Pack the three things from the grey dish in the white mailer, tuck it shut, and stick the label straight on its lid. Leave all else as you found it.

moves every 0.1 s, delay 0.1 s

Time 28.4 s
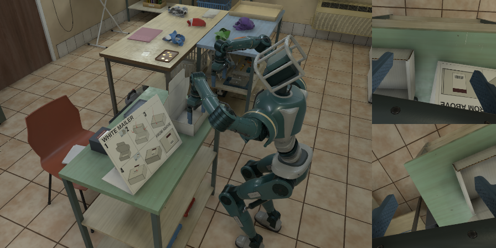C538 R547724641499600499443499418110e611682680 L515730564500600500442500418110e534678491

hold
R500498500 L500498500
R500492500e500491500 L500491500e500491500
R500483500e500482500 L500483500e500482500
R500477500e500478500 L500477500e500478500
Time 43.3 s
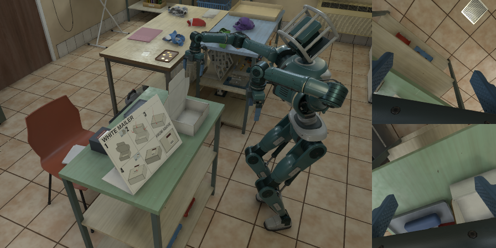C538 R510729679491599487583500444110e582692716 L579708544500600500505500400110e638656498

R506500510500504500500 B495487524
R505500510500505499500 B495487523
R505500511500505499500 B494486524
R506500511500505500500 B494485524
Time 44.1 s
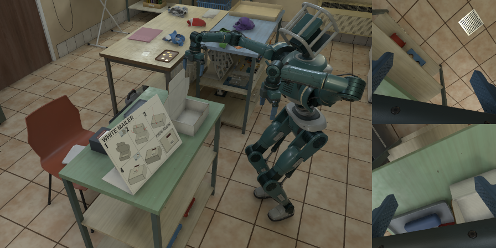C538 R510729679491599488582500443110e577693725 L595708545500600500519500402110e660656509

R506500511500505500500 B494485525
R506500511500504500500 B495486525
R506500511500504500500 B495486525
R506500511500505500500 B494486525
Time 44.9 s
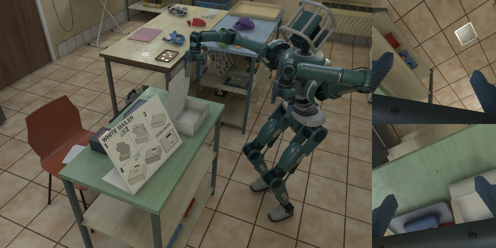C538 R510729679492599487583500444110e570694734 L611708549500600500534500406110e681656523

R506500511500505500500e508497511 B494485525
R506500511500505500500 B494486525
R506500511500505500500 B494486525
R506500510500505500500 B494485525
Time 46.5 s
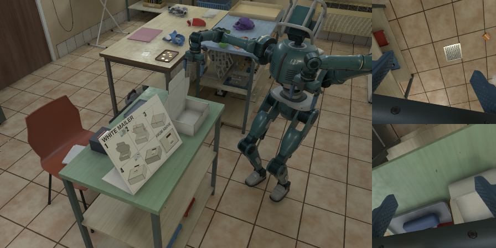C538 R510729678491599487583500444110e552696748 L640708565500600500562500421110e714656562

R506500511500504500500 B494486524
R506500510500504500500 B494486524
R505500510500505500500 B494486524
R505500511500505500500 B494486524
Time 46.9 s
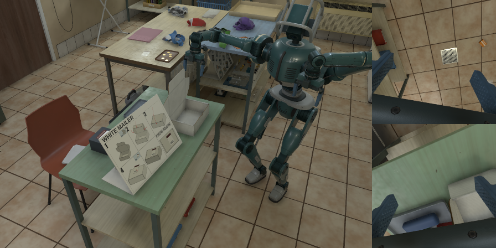C538 R510729678491599487583500444110e547697751 L646708570500600500567500426110e720656572

R506500511500505500500 B495486524
R506500511500505499500 B495486524
R505501510500505499500 B494486524
R505500510500504500500 B494486524
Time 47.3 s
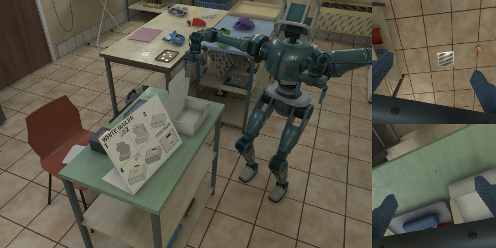C538 R510729678492599487583500444110e542698752 L651708575500600500573500431110e725656583

R506500511500504500500 B495486523
R505500510500505500500 B495487523
R505500510500505500500 B494487523
R506499510500504500500 B494487523
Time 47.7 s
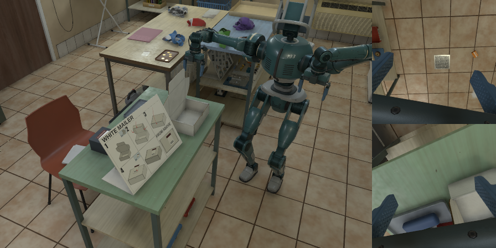C538 R510729678491599487583500444110e536699754 L656708581500600500577500437110e730656594

R506500510500504500500 B495487522
R505501510501504500500 B495487522
R505501510501505500500 B495487522
R505500509500504500500 B495487522
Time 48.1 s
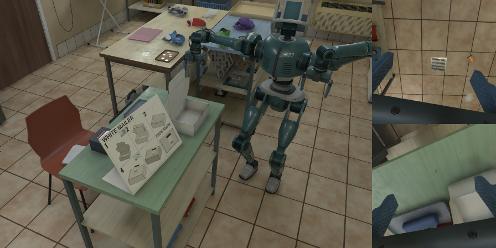C538 R510729678491599488583500444110e531700755 L661708587500600500582500442110e733656605

R505499509500504500500 B495488522
R505500509500504499500 B495488521
R505500509500504499500 B495488521
R504500510500504500500 B495487521
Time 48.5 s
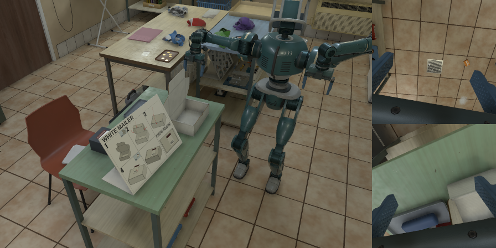C538 R511729678492599487583500444110e526701755 L665708592500600500585500448110e736656616

R505500510500504500500 B495488521
R505500509500504500500 B495488520
R505500508500504500500 B495489520
R504500508500504500500 B495489519
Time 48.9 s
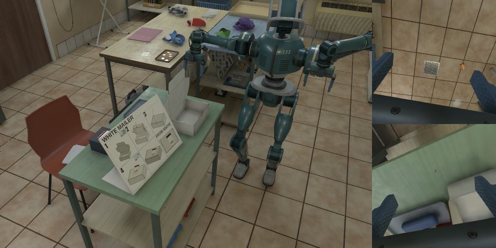C538 R511729678491599487583500444110e520702755 L668708598500600500589500454110e737656626

R504500508500504500500 B495489519
R504500509500504500500 B496489519
R504500509500504500500 B496489519
R504500508500504500500 B495489519
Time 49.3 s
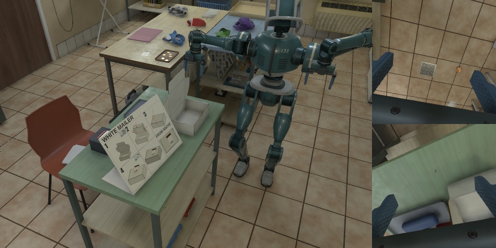C538 R511729678491599487583500444110e516703755 L671708604500600500591500459110e738656636

R504500508500503500500 B495489518
R505500508500503500500 B496489518
R504500507500504500500 B496490517
R504500507500504500500 B496490517
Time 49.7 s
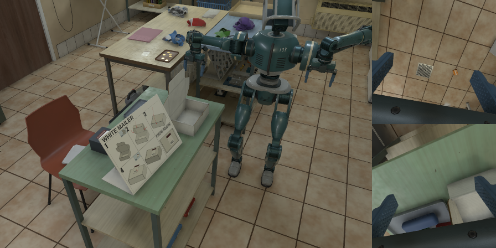C538 R511729678491599487583500444110e511704755 L673708609500600500593500464110e739656645

R504500508500503500500 B496490517
R504500508500503500500 B496491517
R503500507500503499500 B496491516
R504500507501503500500e502504504 B496491516
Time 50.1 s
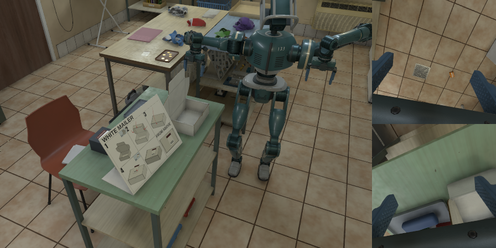C538 R511729678491599487583500444110e507704754 L675708614500600500595500469110e739656654

R504500507501503500500e501505503 B496491515
R503500506500503500500 B497491515
R503500506500503500500 B497491515
R503500506500503500500 B496492514
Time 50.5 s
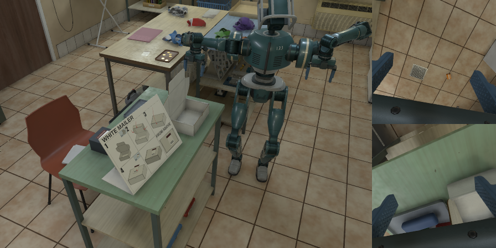C538 R511729678491599487583500444110e503706753 L677708619500600500596500474110e738656662

R503500507500503500500 B496492514
R503500507500503500500 B497492513
R503500505500502500500 B497492513
R503500505500502500500 B497493513
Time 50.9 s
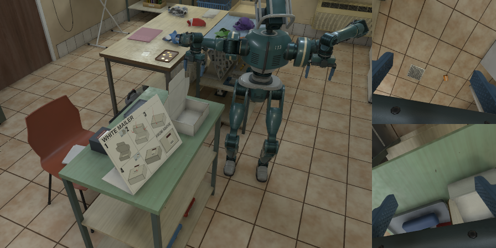C538 R511729678491599487583500444110e499707752 L678708624500600500597500478110e737656669

R503500506500502500500 B497493512
R503500505500502500500 B497493512
R502500505500503500500 B497494512
R502500505 B498494511
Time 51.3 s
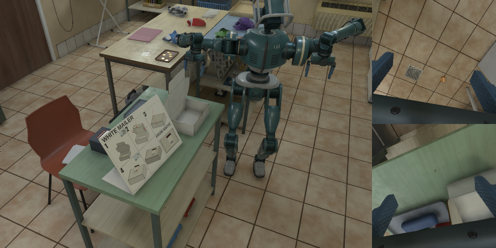C538 R511729678491599487583500444110e496707750 L679708627500600500598500481110e736656675

R503500505500502500500 B498494510
R502500504 B497494510
R502500504500502499500 B497494510
R503500505500502500500 B498494509
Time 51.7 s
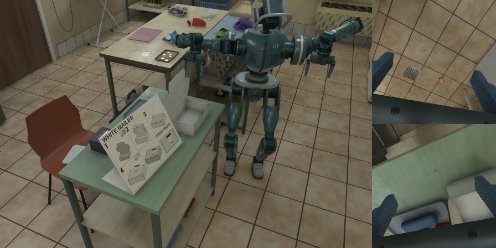C538 R511729678491599487583500445110e493708749 L680708631500600500599500485110e736656680

R502500504500502500500 B498495509
R501500503501502500500 B498495509
R502500504 B498496508
R502500503500501500500 B498496507
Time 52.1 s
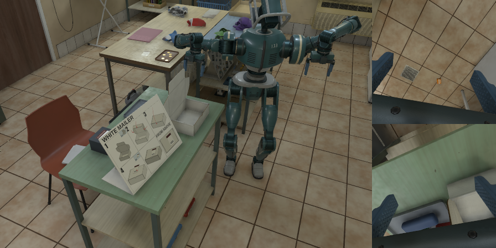C538 R511729678491599488583500444110e491708748 L680708634500600500599500487110e735656685

R502500503 B498496507
R502500503500502500500e500505500 B498496507
R501500503e500505501 B499496506
R501500502500501500500 B499497505
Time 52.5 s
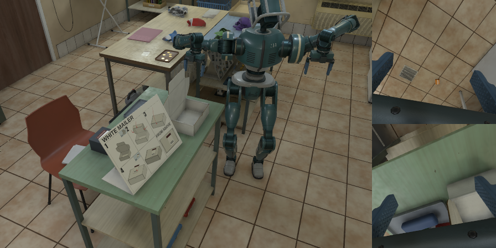C538 R511729678491599487583500444110e489709747 L680708636500600500599500490110e734656688

R501500502500501500500 B499497505
R501500502500501500500 B499497505
R501500502 B499497505
R501500502500501500500 B499498504
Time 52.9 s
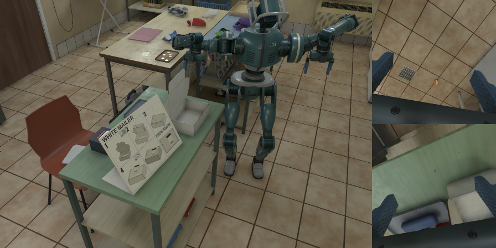C538 R511729678491599487583500444110e488709746 L680708637500600500600500491110e733656691

R501500502 B499498503
B499498503
hold
R500500501 B499499502
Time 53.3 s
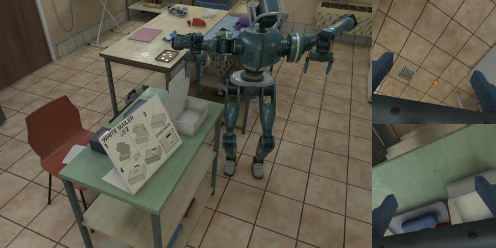C538 R511729678491599487583500444110e487709745 L680708639500600500600500492110e733656692

hold
R501500501500501500500 B500499501
hold
hold
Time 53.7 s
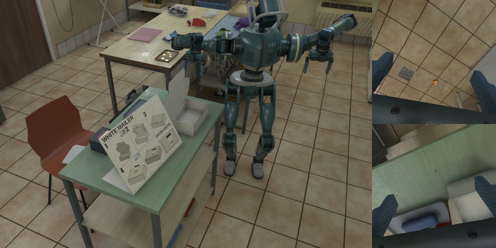C538 R511729678491599487583500444110e486710745 L680708639500600500600500492110e732656693

hold
R490503500499498500500
R478507500498497501500e508499522
R467511500497496501500e513490530
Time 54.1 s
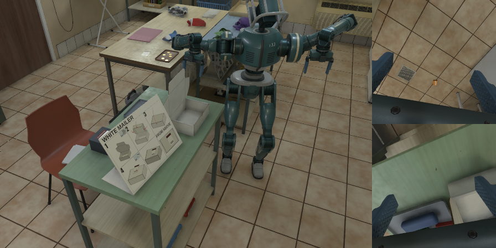C538 R508730678491599486584500446110e487710747 L680708639500600500600500492110e732656693

R459513499497494502500e514486530
R453514496496493502500
R450515493496493502500
R450515487496493502500
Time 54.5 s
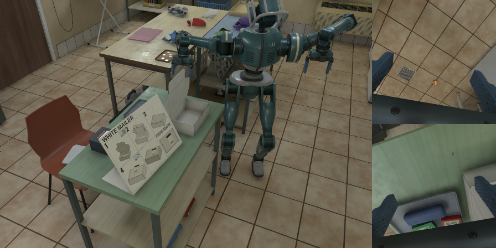C538 R489736676491598481589499454110e492706758 L680708639500600500600500492110e732656693

R453513481496493503500
R456510473496494502500
R458509467497495502500e486499472
R461508463497495502500e485500465
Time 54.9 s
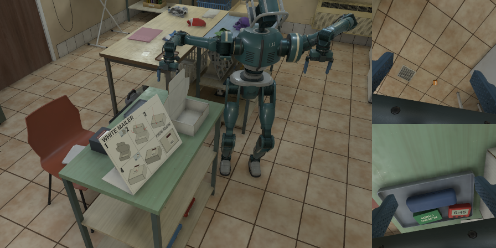C538 R468741667491596475593499463110e490705755 L680708639500600500600500492110e732656693

R463507460497495502500e486499463
R464506460497495501500
R464506460497496501500
R466505462497496502500
